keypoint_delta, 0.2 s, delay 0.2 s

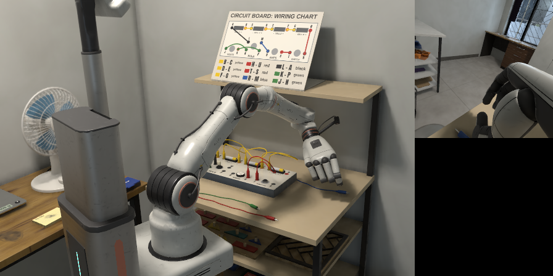R 431 716 1439, 35 90 -27, -13 -24 -96, 8, tips 24 46 155, 25 88 157, 9 61 105, -14 57 94, -30 56 85. Camera 1519, -2 34 94, 100 5 0

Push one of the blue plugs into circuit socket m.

R482527541515494512503506523t500500500i500499499m500500500r500500500l500500500
